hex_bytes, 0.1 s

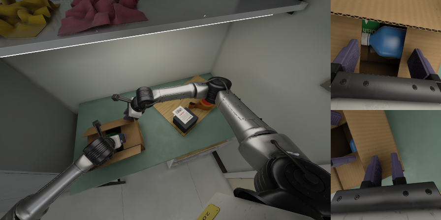R -200 513 283, -64 76 -9, -14 0 99, 21. L -261 556 167, -16 86 48, 95 0 32, 94. Base. Camera 697, 0 85 53, 100 0 0

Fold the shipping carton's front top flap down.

7AE7F0861800800800C9C800800800800800800000800800800
